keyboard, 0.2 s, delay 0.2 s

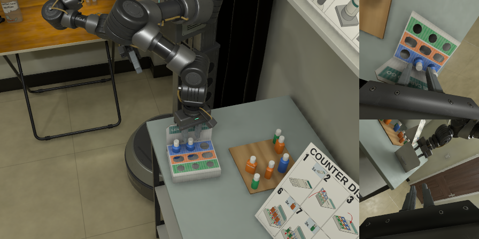R -137 922 1167, 34 26 -90, -19 -92 -34, 17. L 56 1005 908, 0 100 0, -89 0 -45, 36. Base. Camera 1964, 1 71 70, 100 -2 0

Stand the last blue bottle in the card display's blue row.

L> d42 r1 s9 q3
